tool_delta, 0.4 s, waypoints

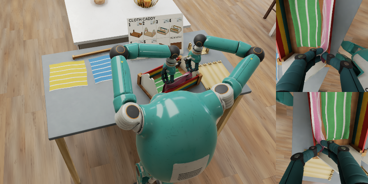R 390 1073 1089, -1 100 1, -55 -1 84, 0, tips 0 -9 145, 12 4 146, -12 5 145. L 229 1074 981, 0 100 1, 54 1 -84, 0, tips 0 8 145, 12 -5 147, -12 -7 146. Base. Camera 2090, 4 77 64, 100 -5 0

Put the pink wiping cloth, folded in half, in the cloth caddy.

R499555564497500500500t500520489i500483491m500485493 L499442565503500500500t500479488i500518490m500516492 B500500500
